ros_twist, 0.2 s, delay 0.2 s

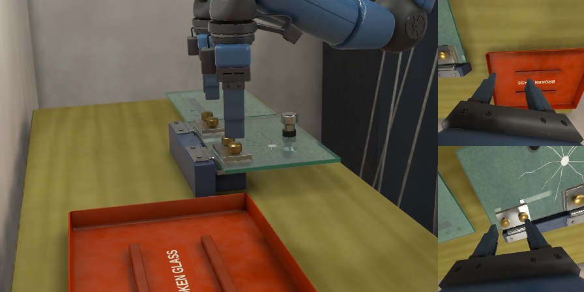R 450 -100 143, 0 0 -100, 14 99 0, 57. L 505 325 185, 0 0 -100, 24 97 0, 63. Base. Camera 739 1279 454, -20 -93 -30, -97 22 -3

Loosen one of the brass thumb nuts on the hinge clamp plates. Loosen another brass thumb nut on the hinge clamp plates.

right_twist: {linear: {x: 0.003, y: 0.032, z: -0.010}, angular: {x: 0.00, y: 0.00, z: -0.40}}
right_gripper: {position: 0.040}
left_twist: {linear: {x: -0.031, y: -0.132, z: -0.017}, angular: {x: 0.00, y: 0.03, z: -0.71}}
left_gripper: {position: 0.040}
cmd_vel: {linear: {x: 0.000, y: 0.000}, angular: {z: 0.00}}
